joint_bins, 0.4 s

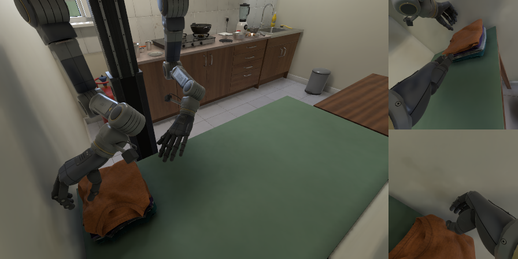R joints -22 17 11 82 -59 -99 88, 469 -295 942, 7 -31 -95, 7 -95 31, 27, tips 15 25 124, 21 68 125, 4 68 125, -12 68 122, -28 90 109. L joints -5 -12 -6 100 39 -55 -58, 375 25 874, 14 -18 -97, -55 80 -23, 29, tips 55 -104 74, 27 -143 97, 4 -153 102, -18 -145 97, -40 -123 85. Torso joints 708. Base. Camera 838 -180 1354, -67 42 -61, 54 84 -2

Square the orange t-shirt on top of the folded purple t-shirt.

129 130 128 117 124 132 137 55 129 132 128 128 125 128 128 126 128 128 128 128 128 111 129 128 128 128 128 128 128 128 77 128 128 128 128 128 128 128 128 128 128 128 128 128 128 128 128 128 128 128
